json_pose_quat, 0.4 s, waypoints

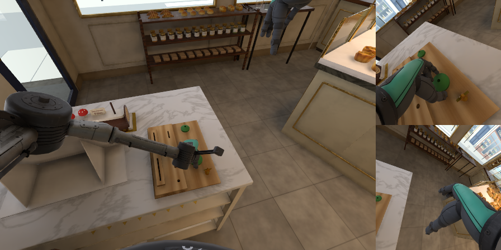R 588 -154 441, 0 0 -100, 100 0 0, 96, tips 15 -12 123, 21 106 124, 4 106 125, -13 107 122, -28 104 102. L 451 21 21, 2 -16 -99, -99 -13 0, 35, tips 15 -13 124, 15 -82 125, 6 -44 74, -10 -40 66, -21 -39 60. Base. Camera 80 9 627, 67 8 -74, 12 -99 0
{"right": {"position": [0.588, -0.154, 0.441], "rotation": [0.001, 0.707, 0.707, 0.001], "gripper": 0.096, "thumb": [0.015, -0.012, 0.123], "index": [0.021, 0.106, 0.124], "middle": [0.004, 0.106, 0.125], "ring": [-0.013, 0.107, 0.122], "little": [-0.028, 0.104, 0.102]}, "left": {"position": [0.451, 0.021, 0.021], "rotation": [0.054, 0.751, -0.656, 0.061], "gripper": 0.035, "thumb": [0.015, -0.013, 0.124], "index": [0.015, -0.082, 0.125], "middle": [0.006, -0.044, 0.074], "ring": [-0.010, -0.040, 0.066], "little": [-0.021, -0.039, 0.060]}, "base": [0.000, 0.000, 0.000]}

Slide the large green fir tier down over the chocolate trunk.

{"right": {"position": [0.588, -0.153, 0.440], "rotation": [0.000, 0.707, 0.707, 0.000]}, "left": {"rotation": [0.053, 0.748, -0.659, 0.061], "gripper": 0.017, "thumb": [0.015, -0.018, 0.125], "index": [0.016, -0.075, 0.125], "middle": [0.006, -0.044, 0.071], "ring": [-0.010, -0.040, 0.063], "little": [-0.020, -0.039, 0.057]}}
